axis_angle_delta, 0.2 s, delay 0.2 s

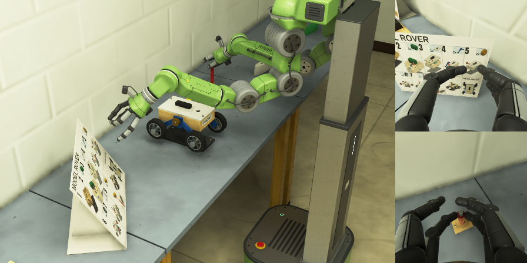R 607 -214 146, 72 -27 -64, -35 -94 0, 19, tips 18 -37 147, 18 -2 139, -18 13 148, -18 -14 148. L 503 660 279, 57 51 -65, 66 -75 0, 19, tips 18 38 146, 18 2 139, -18 -61 146, -18 61 147. Base. Camera -595 1952 1293, 43 -73 -53, -86 -51 0

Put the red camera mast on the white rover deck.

right position: -1.4 3.7 6.4; rotation: -0.01 0.27 0.96 5.7; gripper: 1.8; thumb: 0.0 -0.1 0.0; index: 0.0 0.0 0.0; middle: 0.0 -1.3 -0.5; ring: 0.0 1.3 -0.5
left position: 0.0 0.0 0.0; gripper: 2.0; thumb: 0.0 0.0 0.0; index: 0.0 0.0 0.0; middle: 0.0 -0.1 0.0; ring: 0.0 0.0 0.0
base: 0.0 0.0 0.0
